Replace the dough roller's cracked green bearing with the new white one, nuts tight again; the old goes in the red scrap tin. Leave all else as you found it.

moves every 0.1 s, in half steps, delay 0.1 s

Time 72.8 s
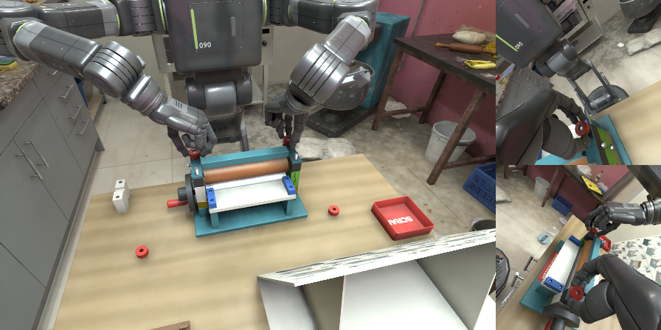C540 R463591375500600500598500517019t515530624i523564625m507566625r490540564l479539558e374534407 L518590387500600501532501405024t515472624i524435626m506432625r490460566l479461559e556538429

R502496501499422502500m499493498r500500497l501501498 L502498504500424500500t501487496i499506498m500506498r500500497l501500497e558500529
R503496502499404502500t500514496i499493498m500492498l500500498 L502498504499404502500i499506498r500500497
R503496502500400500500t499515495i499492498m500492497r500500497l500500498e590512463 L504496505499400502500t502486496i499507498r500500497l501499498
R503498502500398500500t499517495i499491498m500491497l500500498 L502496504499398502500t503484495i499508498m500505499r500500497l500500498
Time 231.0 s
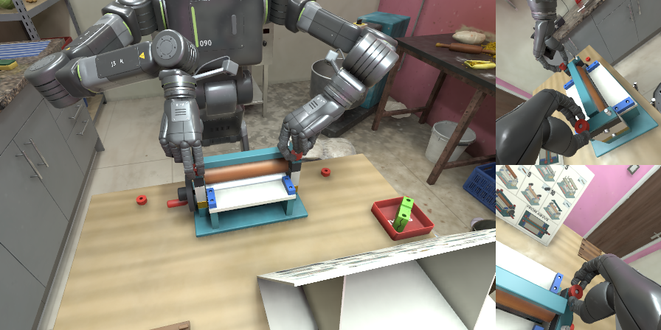C540 R467591363500600499512499401017t516533623i524565625m506566625r489543556l478542551e387560403 L521591373499600500597501524016t519467624i523434625m505438624r490457556l478458551e576559445

R496498502502452501500t500499500i500501500m500501500 Lm501505498
R496498502503414500500t499499500
R495498504501400498500 Lt491486495m501506498
R496496502500400497500e461486516 Lt491485494i499511497
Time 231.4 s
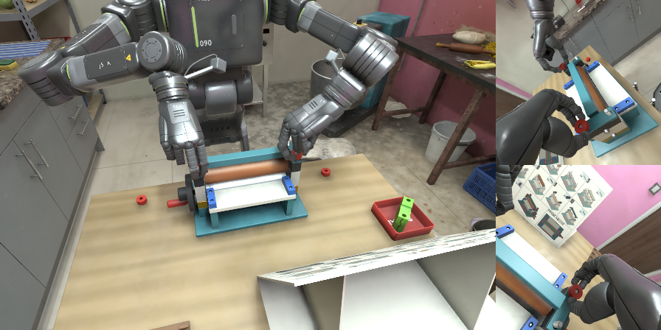C540 R466591363499600501543501410021t517531624i524567625m506568625r489543556l478542551e381560405 L521591373499600500597501524016t518467624i523435625m505438624r490457556l478458551e576559445

R499496502500400497500m500499500 Lt491484494
R500496503500402497500 Li499510497
R500498503500404497500i499496499
R502498501500402497500
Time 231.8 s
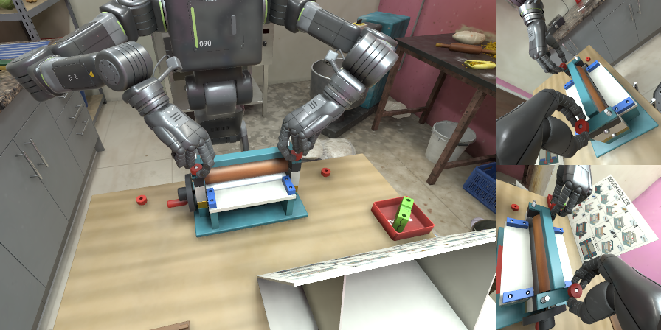C540 R466591362498600500592502462022t516531624i524568625m506567625r489543556l478542551e377558407 L521591373499600500597501524016t517467624i524435625m505438624r490457556l478458551e576559445

R502496504502414497500t499497501i499500500m501500500r501498511l501497509
R502496504501450498500t500503499i499498500m501498499r501498510l501497508
R500496503498484499500t500511497i499496499m500494498r500499505l501499504 Lt491485494
Rt501518494i499492498m499491497r500500497l501501498
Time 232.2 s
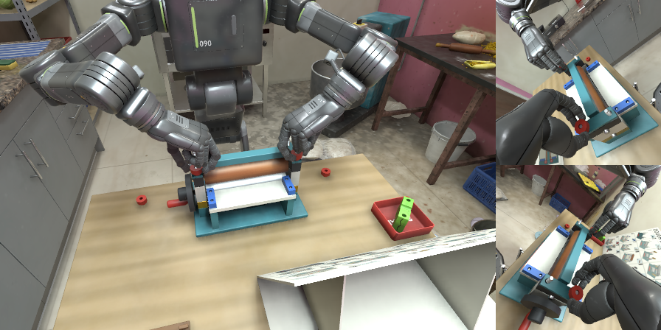C540 R466591362500600501598500519022t515530624i523567625m506567625r490540564l479539557e386559403 L521591373499600500597501524016t517467624i524435625m505438624r490457556l478458551e576559445

R499498502500516500500r500500497
R499498502500552500500i500493498m500491497r500500497l500500498e465494514
R500496503500584500500m500491497r500500497l500500498
R499496504500596500500l500500498
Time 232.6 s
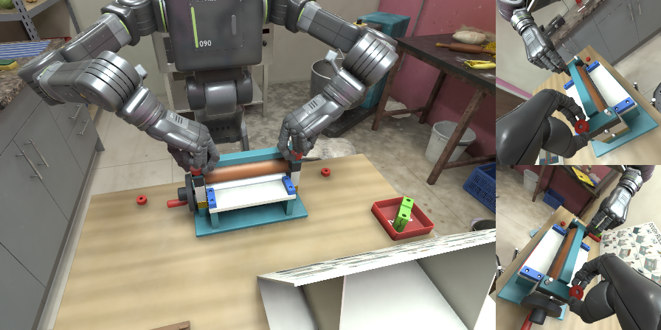C540 R466591362500600500600500502017t516533623i523564624m506566625r490540561l479540555e382559404 L521591373499600500597501524016t516468624i524435625m505438625r490457556l478458551e576559445

R498496503500596500500t501516495m500490497r500501497l500501498e475502514
R499496502500596500500
R500498503500596500500
R500498503499600502500m499489496r499501498l500501498
